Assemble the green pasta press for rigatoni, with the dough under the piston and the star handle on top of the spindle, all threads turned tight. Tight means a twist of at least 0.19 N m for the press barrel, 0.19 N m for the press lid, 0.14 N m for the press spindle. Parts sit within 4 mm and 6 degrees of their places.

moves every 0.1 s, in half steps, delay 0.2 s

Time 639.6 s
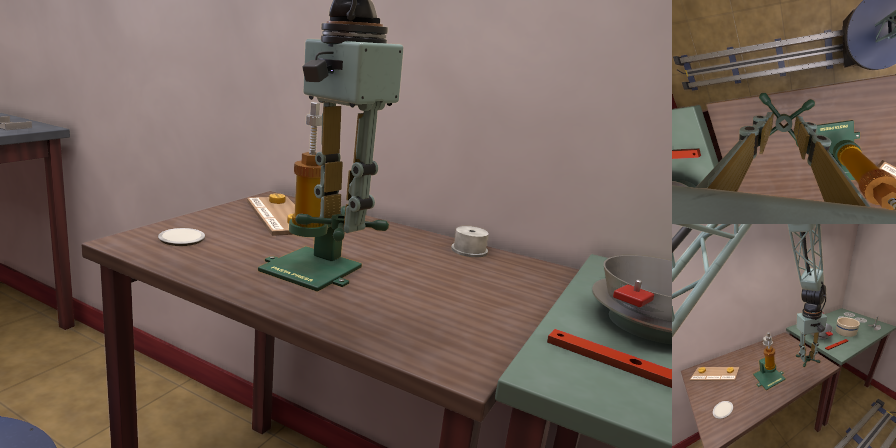C518 R505561457502600500431501573043e434382470

R482400572502446504500
R479404580502446504500
R478412587502446504500
R473420596502444504500
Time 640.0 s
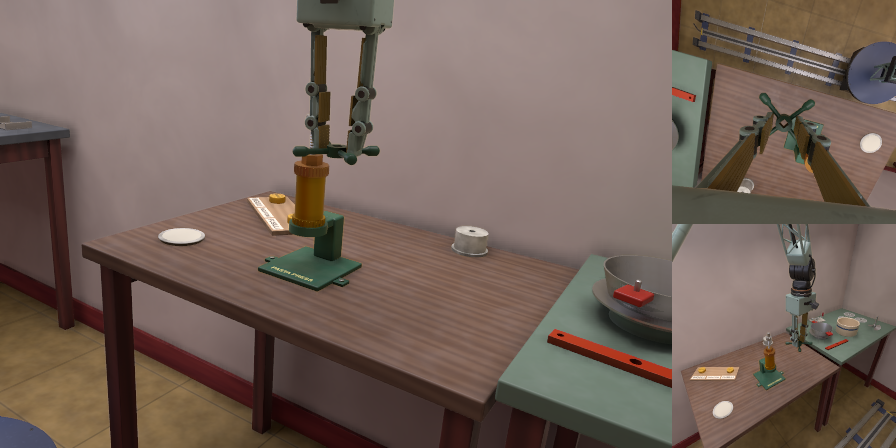C518 R502540469501600499410502543043e421366480

R473430600502446504500
R472450598503454503500
R475472590503466503500
R484502567503480501500
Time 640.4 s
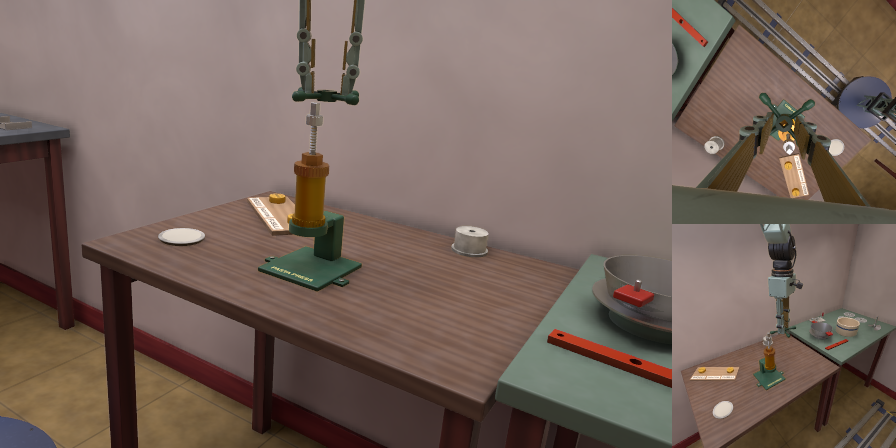C518 R496520491501600499400501498043e408355492

R490524542
R497532517
R497526503
R500514500
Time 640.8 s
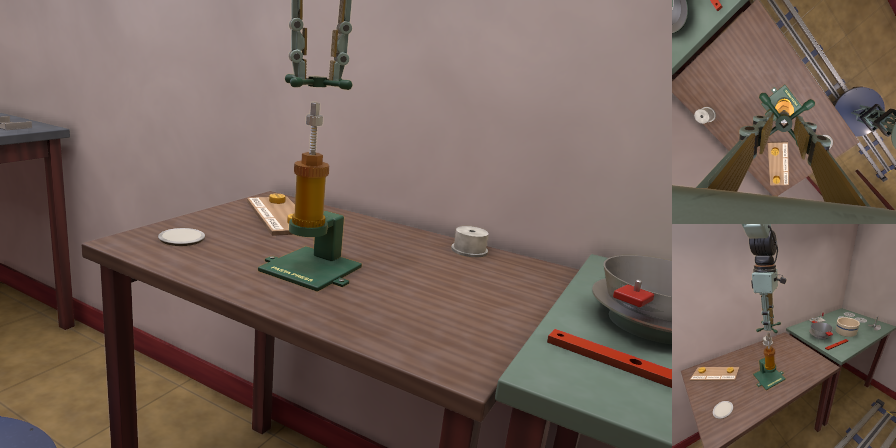C518 R491519506501600499402500481043e405353500

hold
hold
hold
R500508500
